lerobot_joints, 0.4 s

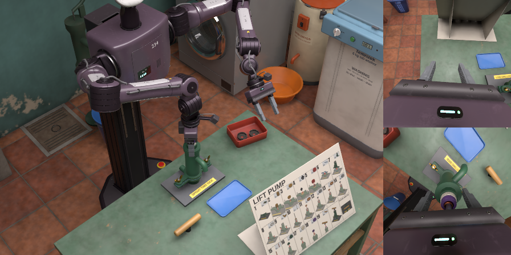R joints 118 28 -114 112 -71 19 131, 430 -90 215, 0 0 -100, 66 -75 0, 76. L joints 99 74 -108 122 -39 -24 -69, 553 236 210, 69 -19 -70, -27 -96 0, 57. Torso joints 752. Base. Camera 1274 -977 1547, -48 51 -71, 74 67 -3
{"right_j1.pos": 118.3, "right_j2.pos": 27.8, "right_j3.pos": -114.0, "right_j4.pos": 111.9, "right_j5.pos": -71.3, "right_j6.pos": 19.1, "right_j7.pos": 131.1, "right_grip.pos": 69, "left_j1.pos": 98.6, "left_j2.pos": 74.1, "left_j3.pos": -107.6, "left_j4.pos": 122.0, "left_j5.pos": -39.1, "left_j6.pos": -24.3, "left_j7.pos": -68.7, "left_grip.pos": 52, "t1.pos": 751.6, "forward.pos": 0.0, "left.pos": 0.0, "turn_left.pos": 0.0}

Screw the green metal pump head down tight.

{"right_j1.pos": 119.5, "right_j2.pos": 27.3, "right_j3.pos": -115.4, "right_j4.pos": 112.2, "right_j5.pos": -70.0, "right_j6.pos": 19.7, "right_j7.pos": 124.1, "right_grip.pos": 69, "left_j1.pos": 98.5, "left_j2.pos": 74.1, "left_j3.pos": -107.6, "left_j4.pos": 122.0, "left_j5.pos": -39.0, "left_j6.pos": -24.3, "left_j7.pos": -68.7, "left_grip.pos": 52, "t1.pos": 752.0, "forward.pos": 0.1, "left.pos": -0.2, "turn_left.pos": 0.0}
